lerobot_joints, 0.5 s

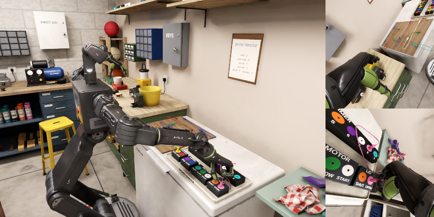R joints 64 96 -80 86 63 -40 14, 394 -684 78, -9 -36 -93, 97 -23 0, 0, tips 18 37 106, 19 54 108, 6 44 75, -10 40 66, -21 39 59. L joints 97 94 -47 111 114 -99 -2, 300 398 368, -1 0 -100, -87 49 1, 96, tips 15 12 123, 21 -106 124, 4 -106 125, -13 -107 122, -28 -104 102. Torso joints 428. Base. Camera -200 -1198 686, 46 82 -34, 87 -49 0
{"right_j1.pos": 63.5, "right_j2.pos": 95.6, "right_j3.pos": -79.7, "right_j4.pos": 86.2, "right_j5.pos": 63.2, "right_j6.pos": -40.5, "right_j7.pos": 13.7, "right_grip.pos": 0, "right_thumb_x.pos": 17.7, "right_thumb_y.pos": 36.5, "right_thumb_z.pos": 106.3, "right_index_x.pos": 18.8, "right_index_y.pos": 54.0, "right_index_z.pos": 108.2, "right_middle_x.pos": 6.5, "right_middle_y.pos": 43.5, "right_middle_z.pos": 74.8, "right_ring_x.pos": -9.6, "right_ring_y.pos": 39.8, "right_ring_z.pos": 66.3, "right_little_x.pos": -21.3, "right_little_y.pos": 38.8, "right_little_z.pos": 59.3, "left_j1.pos": 97.2, "left_j2.pos": 93.9, "left_j3.pos": -47.4, "left_j4.pos": 111.3, "left_j5.pos": 114.4, "left_j6.pos": -99.1, "left_j7.pos": -1.8, "left_grip.pos": 100, "left_thumb_x.pos": 15.1, "left_thumb_y.pos": 12.0, "left_thumb_z.pos": 123.1, "left_index_x.pos": 21.1, "left_index_y.pos": -105.7, "left_index_z.pos": 124.2, "left_middle_x.pos": 4.0, "left_middle_y.pos": -106.2, "left_middle_z.pos": 125.3, "left_ring_x.pos": -12.5, "left_ring_y.pos": -106.9, "left_ring_z.pos": 121.5, "left_little_x.pos": -28.1, "left_little_y.pos": -104.4, "left_little_z.pos": 102.2, "t1.pos": 428.3, "forward.pos": 0.0, "left.pos": 0.0, "turn_left.pos": 0.0}

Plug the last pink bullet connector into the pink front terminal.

{"right_j1.pos": 61.7, "right_j2.pos": 94.3, "right_j3.pos": -81.5, "right_j4.pos": 84.8, "right_j5.pos": 61.6, "right_j6.pos": -37.2, "right_j7.pos": 16.1, "right_grip.pos": 0, "right_thumb_x.pos": 19.4, "right_thumb_y.pos": 50.9, "right_thumb_z.pos": 98.0, "right_index_x.pos": 22.2, "right_index_y.pos": 39.4, "right_index_z.pos": 98.8, "right_middle_x.pos": 6.5, "right_middle_y.pos": 43.5, "right_middle_z.pos": 71.1, "right_ring_x.pos": -9.6, "right_ring_y.pos": 40.0, "right_ring_z.pos": 62.4, "right_little_x.pos": -20.3, "right_little_y.pos": 38.8, "right_little_z.pos": 56.3, "left_j1.pos": 97.2, "left_j2.pos": 93.6, "left_j3.pos": -47.3, "left_j4.pos": 111.4, "left_j5.pos": 114.3, "left_j6.pos": -99.2, "left_j7.pos": -1.6, "left_grip.pos": 100, "left_thumb_x.pos": 15.1, "left_thumb_y.pos": 12.0, "left_thumb_z.pos": 123.1, "left_index_x.pos": 21.1, "left_index_y.pos": -105.6, "left_index_z.pos": 124.2, "left_middle_x.pos": 4.0, "left_middle_y.pos": -106.2, "left_middle_z.pos": 125.3, "left_ring_x.pos": -12.5, "left_ring_y.pos": -106.9, "left_ring_z.pos": 121.5, "left_little_x.pos": -28.1, "left_little_y.pos": -104.4, "left_little_z.pos": 102.2, "t1.pos": 428.1, "forward.pos": 0.0, "left.pos": 0.0, "turn_left.pos": 0.0}
